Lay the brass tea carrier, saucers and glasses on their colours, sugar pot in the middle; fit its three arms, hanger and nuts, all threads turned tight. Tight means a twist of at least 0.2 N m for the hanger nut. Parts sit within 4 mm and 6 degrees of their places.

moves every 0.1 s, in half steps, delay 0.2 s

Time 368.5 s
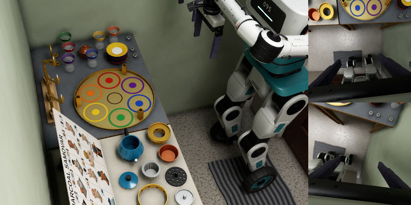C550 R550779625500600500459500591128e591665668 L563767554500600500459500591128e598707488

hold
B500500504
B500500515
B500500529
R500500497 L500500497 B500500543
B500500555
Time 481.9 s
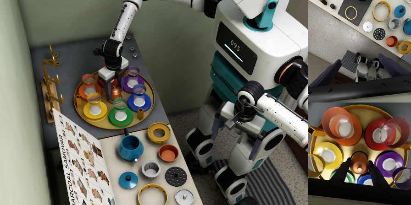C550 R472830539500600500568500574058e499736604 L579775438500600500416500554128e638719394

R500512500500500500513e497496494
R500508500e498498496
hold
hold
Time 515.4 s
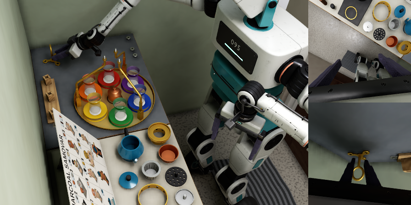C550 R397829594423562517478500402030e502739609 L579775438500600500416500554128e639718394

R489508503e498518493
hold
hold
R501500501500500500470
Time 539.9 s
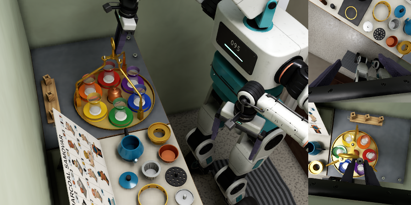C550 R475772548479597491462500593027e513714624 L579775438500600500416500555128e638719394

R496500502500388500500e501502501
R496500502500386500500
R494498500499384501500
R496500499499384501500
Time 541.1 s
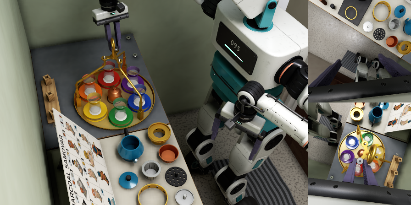C550 R473772548508597479407500463021e512716623 L579775438500600500416500555128e638719394

R504502498499612499500
R504500498500612500500
R503500497500612500500
R503502497499612499500
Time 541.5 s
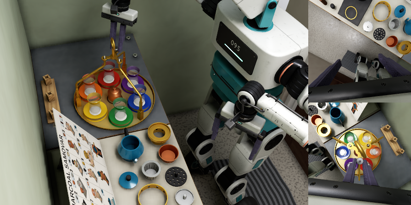C550 R474772548489597479411500546021e516717628 L579775438500600500416500554128e638719394

R501502496499612499500e478462462
R501502496499588499510
R501500499499548499507
R500500500499518499500
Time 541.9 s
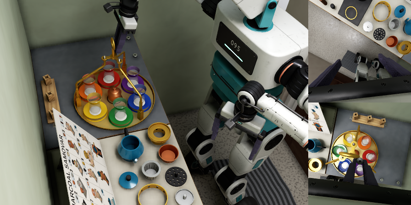C550 R475772547477597497484499599021e511710621 L579775438500600500416500554128e638719394

hold
hold
hold
hold
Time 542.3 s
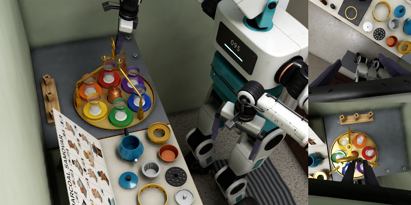C550 R475772547477597500498500600028e510710620 L579775438500600500416500554128e638719394

hold
R500500503500450500500
R502500504500402500500
R500500506500388500500
R496500504500388500500e519522526
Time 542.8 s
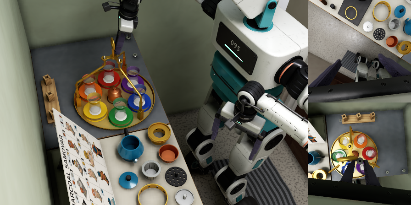C550 R475772547477597496483500599028e512712622 L579775438500600500416500554128e638719394

R496500502500388500500
R496500502500388500500
R496500502500386500500
R494500500499384501500e482486478
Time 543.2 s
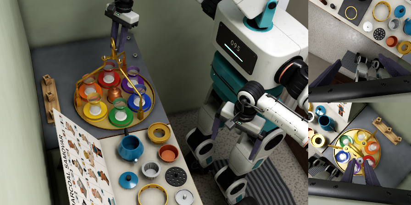C550 R474772548488597480415501553028e516718628 L579775438500600500416500554128e638719394

R494500500500384503500
R494500497500386503472
R497500497500418500500
R499500499500466500500
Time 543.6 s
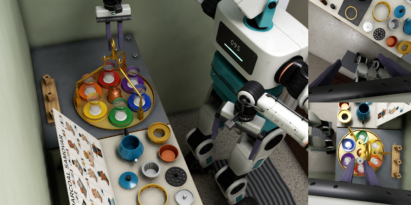C550 R473772548507597478405500470028e512716624 L579775438500600500416500554128e638719394

R500500503500528503500
R504500504500582503500e528508537
R506500503500610500500
R504502501500616500500
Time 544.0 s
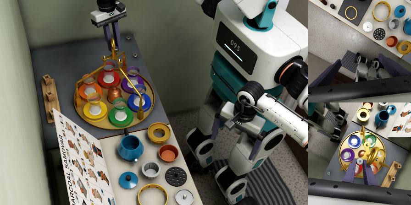C550 R473772548513597480416500446021e510715621 L579775438500600500416500554128e638719394

R506502500500616500500
R506502500501614499500
R504502498500612497500e498488496
R503502497499612499500
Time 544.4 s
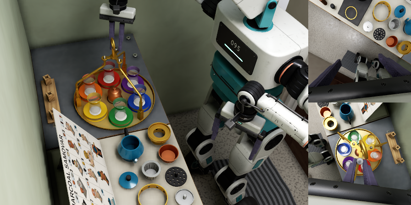C550 R474772548493597478404499527021e516718628 L579775438500600500416500554128e638719394

R503502497499612499500
R503502497499612499500e478464462
R503502497499588499510
R501500499499548499507
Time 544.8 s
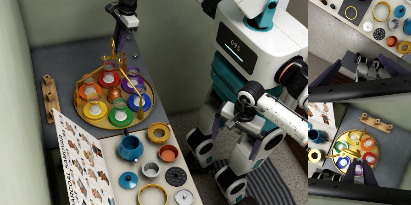C550 R475772548478597490456500590021e514714625 L579775438500600500416500554128e638719394

R501500501499492499500
R500500503499434499500
R499500504499400499500
R496500504500390500500
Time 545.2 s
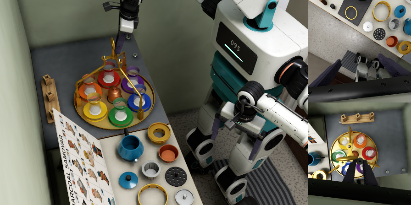C550 R475772547477597496483500599026e512713623 L579775438500600500416500555128e638719394

R494500503500388500500e515518519
R496500502500388500500
R496498502500388500500
R496500502501386501500
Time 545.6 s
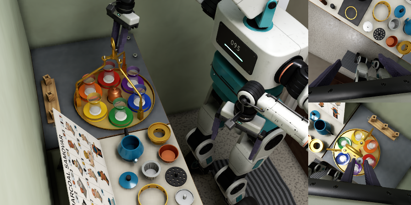C550 R474772548488597480416501555028e516718628 L579775438500600500416500554128e638719394

R493500499500384503500e479480472
R494500497499382501500
R496500499499396501472
R497502500500438500500
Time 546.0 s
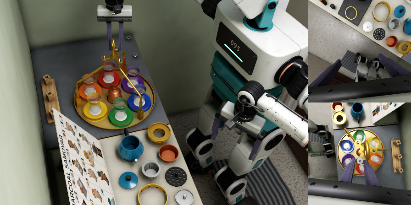C550 R474772549505597477401501483028e513716625 L579775438500600500416500554128e638719394

R500500500501490501500
R504498501501552501500
R504498501500598503500
R504500501499614501500e531514540
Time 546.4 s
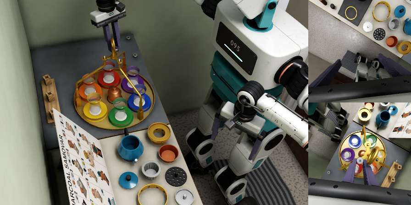C550 R473772548515597482420501440021e509714620 L579775438500600500416500554128e638719394

R504500498500616500500
R504500498500614500500
R504500498499612499500
R504500496499612499500
